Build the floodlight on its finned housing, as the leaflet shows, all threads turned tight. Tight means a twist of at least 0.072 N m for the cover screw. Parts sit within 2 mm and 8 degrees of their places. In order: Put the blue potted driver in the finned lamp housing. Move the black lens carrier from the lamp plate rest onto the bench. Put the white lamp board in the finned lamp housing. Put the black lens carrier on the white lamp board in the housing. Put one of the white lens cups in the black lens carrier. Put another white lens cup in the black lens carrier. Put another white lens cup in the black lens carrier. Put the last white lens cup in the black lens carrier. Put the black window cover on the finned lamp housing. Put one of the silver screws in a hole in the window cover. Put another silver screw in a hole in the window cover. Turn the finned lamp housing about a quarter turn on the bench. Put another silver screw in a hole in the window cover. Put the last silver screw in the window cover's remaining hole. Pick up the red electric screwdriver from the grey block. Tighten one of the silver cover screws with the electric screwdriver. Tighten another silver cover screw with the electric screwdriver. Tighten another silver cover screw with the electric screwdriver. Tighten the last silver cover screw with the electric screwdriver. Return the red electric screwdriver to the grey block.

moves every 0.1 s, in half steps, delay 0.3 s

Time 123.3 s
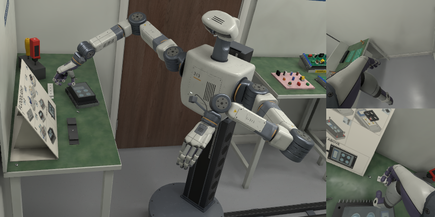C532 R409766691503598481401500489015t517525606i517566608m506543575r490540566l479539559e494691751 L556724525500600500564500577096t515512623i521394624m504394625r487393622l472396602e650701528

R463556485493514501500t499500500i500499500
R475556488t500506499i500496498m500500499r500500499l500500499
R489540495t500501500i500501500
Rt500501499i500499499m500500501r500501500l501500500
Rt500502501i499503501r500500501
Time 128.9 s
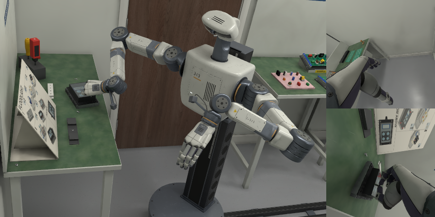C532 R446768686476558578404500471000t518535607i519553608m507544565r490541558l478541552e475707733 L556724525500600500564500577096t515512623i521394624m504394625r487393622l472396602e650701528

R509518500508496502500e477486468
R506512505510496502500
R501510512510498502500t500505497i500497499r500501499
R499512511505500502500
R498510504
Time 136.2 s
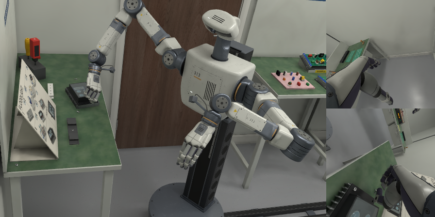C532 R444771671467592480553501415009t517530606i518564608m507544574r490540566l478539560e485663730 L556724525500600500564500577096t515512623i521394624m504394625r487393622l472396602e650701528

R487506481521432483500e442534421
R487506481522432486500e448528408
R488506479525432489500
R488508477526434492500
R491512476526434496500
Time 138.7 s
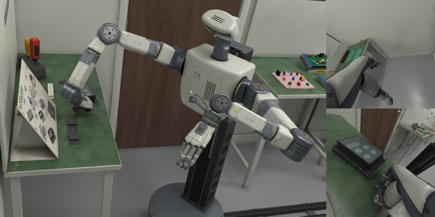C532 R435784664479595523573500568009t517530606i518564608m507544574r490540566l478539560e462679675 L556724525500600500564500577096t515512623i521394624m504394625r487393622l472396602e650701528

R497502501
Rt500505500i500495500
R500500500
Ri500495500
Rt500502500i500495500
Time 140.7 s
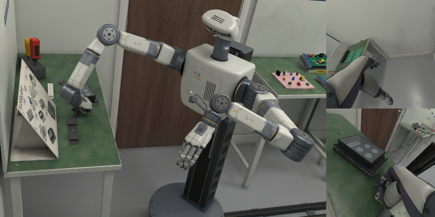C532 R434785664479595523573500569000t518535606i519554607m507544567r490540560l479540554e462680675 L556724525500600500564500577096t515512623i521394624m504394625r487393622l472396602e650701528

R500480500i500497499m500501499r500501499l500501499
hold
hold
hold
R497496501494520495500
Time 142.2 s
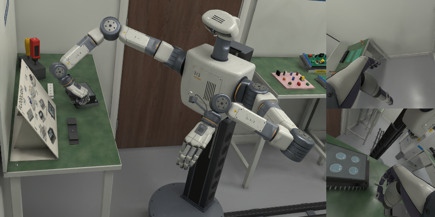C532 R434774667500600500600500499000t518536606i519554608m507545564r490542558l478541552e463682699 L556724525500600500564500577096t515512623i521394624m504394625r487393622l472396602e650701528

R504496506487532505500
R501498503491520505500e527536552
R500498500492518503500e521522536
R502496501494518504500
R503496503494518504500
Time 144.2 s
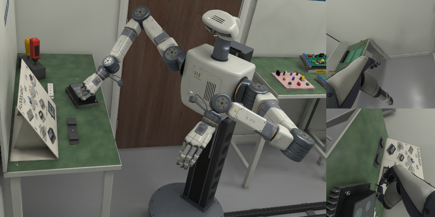C532 R435769676435575513481501402000t518535606i519554608m507545564r490542557l478541552e499682753 L556724525500600500564500577096t515512623i521394624m504394625r487393622l472396602e650701528

R490512502520568524500
R490514502520570523500
R492514498520560518500
R492512498516546514500
R494512499510528507500
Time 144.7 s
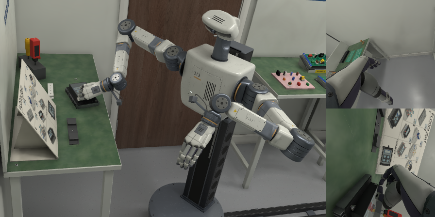C532 R434770679441556558430501429000t518535606i519554608m507545564r490542557l478541552e483699743 L556724525500600500564500577096t515512623i521394624m504394625r487393622l472396602e650701528

R497512501505512504500
R500510500t500503499i500495497
R500506500
hold
hold
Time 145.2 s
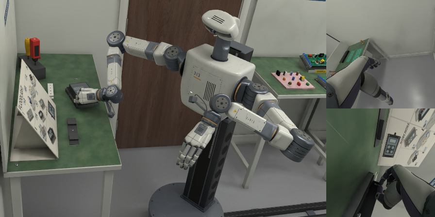C532 R433773679457546578413500451000t518535606i519554608m507545564r490542557l478541552e471711727 L556724525500600500564500577096t515512623i521394624m504394625r487393622l472396602e650701528

hold
R489502495
R478504490
R480506491
R491506496
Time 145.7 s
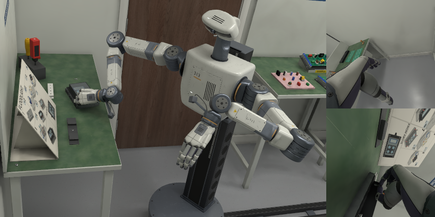C532 R433774679456545578413500451000t517535607i519553608m507545564r490542557l478541552e471711726 L556724525500600500564500577096t515512623i521394624m504394625r487393622l472396602e650701528

hold
hold
hold
hold
R500502500
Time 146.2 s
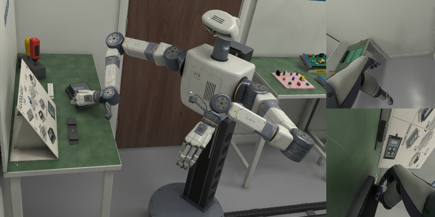C532 R430775678456545578413500451000t517535607i519553608m507545564r490542557l478541552e470712725 L556724525500600500564500577096t515512623i521394624m504394625r487393622l472396602e650701528

hold
R502502501
R502504501
R500504500
R500504500
R500504500
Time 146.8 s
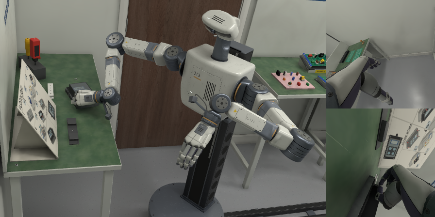C532 R430775678456545578413500451000t517535607i519553608m507545564r490542557l478541552e470712725 L556724525500600500564500577096t515512623i521394624m504394625r487393622l472396602e650701528

R500506500
R500508500
R501508498
R501506498
R501506498
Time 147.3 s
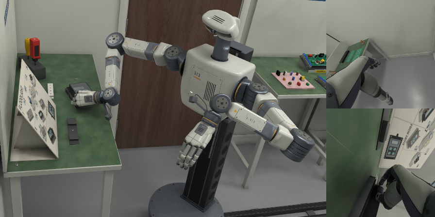C532 R430776678456545578413500451000t517535606i519553608m507545564r490542557l478541552e470712725 L556724525500600500564500577096t515512623i521394624m504394625r487393622l472396602e650701528

hold
Rt502505498i501497498
hold
hold
Rt501502499i500498499
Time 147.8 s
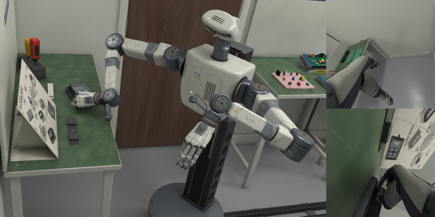C532 R430777678456545578413500451000t517535607i519553608m507545564r490542557l478541552e470713724 L556724525500600500564500577096t515512623i521394624m504394625r487393622l472396602e650701528

Rt499500500i499500500
Rt500497500i500502500
Rt500495500i500504500
Ri499508500m500500502r500500502l500500502
Rt500499500m500499505r501497503l501498503
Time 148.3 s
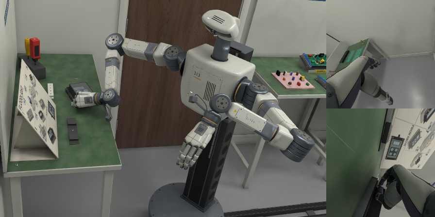C532 R430777678456545578413500451000t517535607i519553608m507545564r490542557l478541552e470713724 L556724525500600500564500577096t515512623i521394624m504394625r487393622l472396602e650701528

Rm500500506r500498506l501498504
Rm499500506r500499505l500499502
R502498496m499499505r500500504l500500502
R503496493l500500502
R509490484t501498500i500502500m500500502r500500502
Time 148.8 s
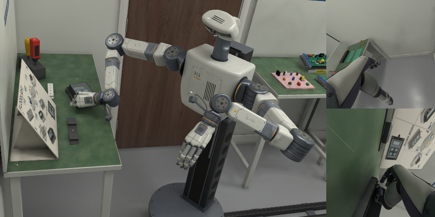C532 R430777678456545578413500451006t517532607i518562608m507544570r490540562l479539555e470713724 L556724525500600500564500577096t515512623i521394624m504394625r487393622l472396602e650701528

R513486475r500500502l500500502
R517484468
R518484466l501500502
R516486474
R508492486
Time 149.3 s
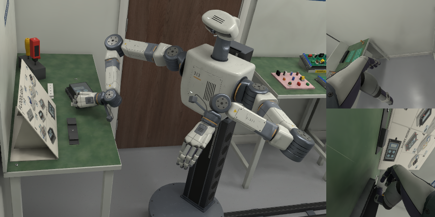C532 R432775674456545578413500451008t518530607i518564608m506544574r490540566l478539558e469714723 L556724525500600500564500577096t515512623i521394624m504394625r487393622l472396602e650701528

hold
hold
R496494509486500492500t499496500i499504500
R492488518473500483500
R489484524463500479500
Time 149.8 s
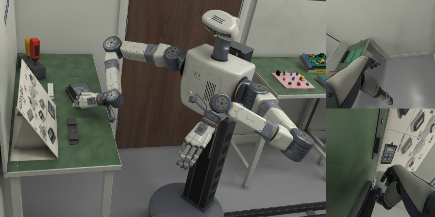C532 R435773670456545578413500451009t518530607i518564608m506544574r490540566l479539560e468716719 L556724525500600500564500577096t515512623i521394624m504394625r487393622l472396602e650701528

R491484524463500479500t500499500
R489484524463500481500
R490486522464500482500
R493492515477500487500
R498496505
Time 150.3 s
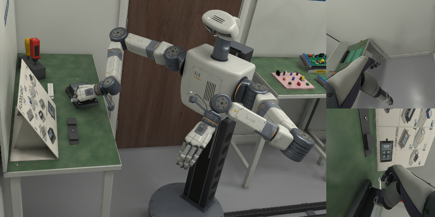C532 R433771674465569564413501451014t517526607i517568608m506544574r490540566l479539560e473707731 L556724525500600500564500577096t515512623i521394624m504394625r487393622l472396602e650701528

hold
hold
hold
R500498500500510500500t500499500i500501500
R497498501498520499500
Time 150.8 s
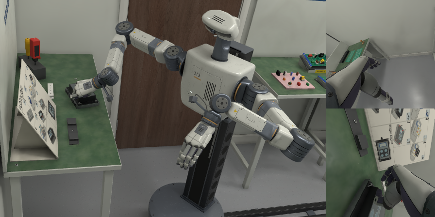C532 R432770676470579554413501451014t517526607i517568608m506544574r490540566l479539560e480701739 L556724525500600500564500577096t515512623i521394624m504394625r487393622l472396602e650701528

R496498500498528499500
R495502498498534499500
R496504498500536500500
R496506500500536500500
R496506500500534500500
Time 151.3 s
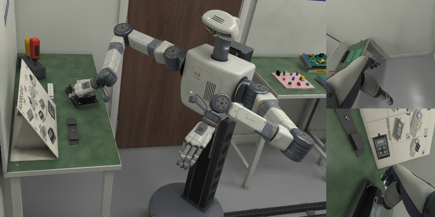C532 R432769676478580557407500464016t517525607i517569608m506544574r490540566l479539560e477703737 L556724525500600500564500577096t515512623i521394624m504394625r487393622l472396602e650701528

R496506500498534499500
R496506500498536499500
R496506500497536501500e480506467
R496506498499528502500
R498502499500520500500
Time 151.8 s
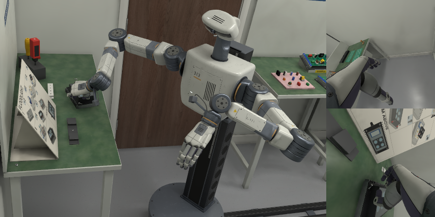C532 R432771676499580559400501498016t517525607i517569608m506544574r490540566l479539560e471708727 L556724525500600500564500577096t515512623i521394624m504394625r487393622l472396602e650701528

hold
R500502500500504500500
hold
R500500500
hold
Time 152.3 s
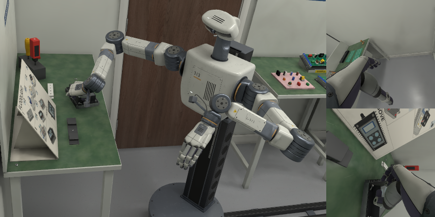C532 R432772676508581558401500513016t517525607i517569608m506544574r490540566l479539560e469709723 L556724525500600500564500577096t515512623i521394624m504394625r487393622l472396602e650701528

hold
R502518501
R504536502
R504538506
R502526510
R500514509
R501508507
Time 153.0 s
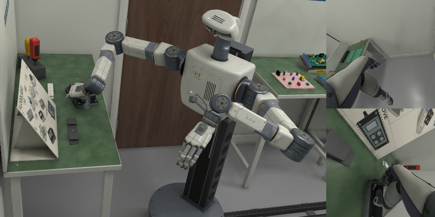C532 R432775676508581558401500513016t517525607i517569608m506544574r490540566l479539560e468710722 L556724525500600500564500577096t515512623i521394624m504394625r487393622l472396602e650701528

R500504504
hold
hold
Rt500505500i500495500
hold
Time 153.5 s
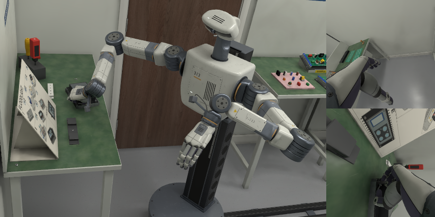C532 R432779678508581558401500513016t517525607i517569608m506544574r490540566l479539560e469710723 L556724525500600500564500577096t515512623i521394624m504394625r487393622l472396602e650701528

Ri501495500
Ri501494500
hold
Rt500502500i500494500
Rt500503500i500494500
Rt500499499i500499499
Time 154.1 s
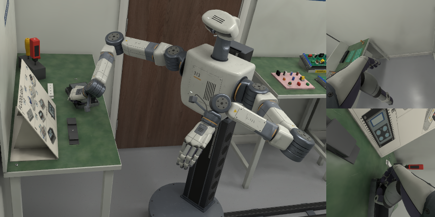C532 R432779678508581558401500513007t517530607i518562608m506544574r490540566l479539560e469710723 L556724525500600500564500577096t515512623i521394624m504394625r487393622l472396602e650701528

Rt501502498i501497497m500500499r500500498l500500499
Rt501504498i501495497m500500497r500500497l500500497
Rt501504499m500500497r500500497
Rt500503501i500497501m500500502r500500501l500500501
Rt500503501i500497502m500500503
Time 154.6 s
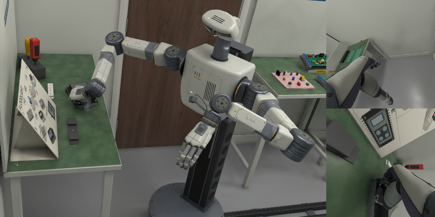C532 R432779678508581558401500513005t517531606i518558607m506544574r490540566l479539559e469710723 L556724525500600500564500577096t515512623i521394624m504394625r487393622l472396602e650701528

Rt500503501i500497501
Rt500504500i500500501
Rt500504500i500501500
Rt500501499i500498499
Rt501502498i501495497m500500497r500501498l500500498
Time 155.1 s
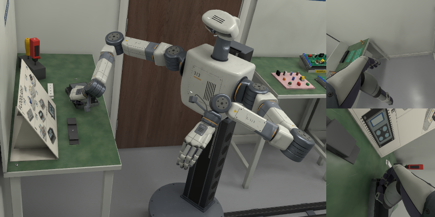C532 R432779678508581558401500513000t518536606i519553608m506543574r490540565l479539559e469710723 L556724525500600500564500577096t515512623i521394624m504394625r487393622l472396602e650701528

R498496499r500500497
R499488497t500503499m500500497r500500497l501500497
R501482494m500500497r500500497
R501482494m500500497r500500497l501501498
R500488496m500500497r500500497l500500498
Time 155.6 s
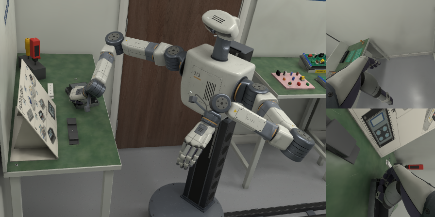C532 R432779678508581558401500513000t518538606i519552608m506544572r490540563l478540557e469710723 L556724525500600500564500577096t515512623i521394624m504394625r487393622l472396602e650701528

hold
Rm500500497r500501498l500500498
hold
hold
R498488490t500502499i500498499
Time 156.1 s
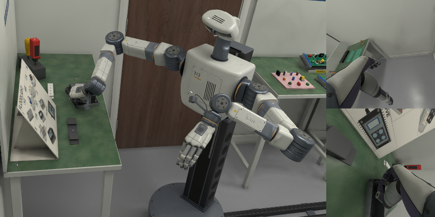C532 R432776677508581558401500513000t518538606i519552608m506544567r490540559l479540554e469710723 L556724525500600500564500577096t515512623i521394624m504394625r487393622l472396602e650701528

R497478483t500499500i500499500m500500501r500499501l500500501
R499478484t500498500i500502500
R499484493t500495501i500505500
Rt500490500i499513500m500500502r500500502l500500501
Rt499491500i498514500m500500505r500500503l501499502
Rt499493500m500500506r500500504l501498503
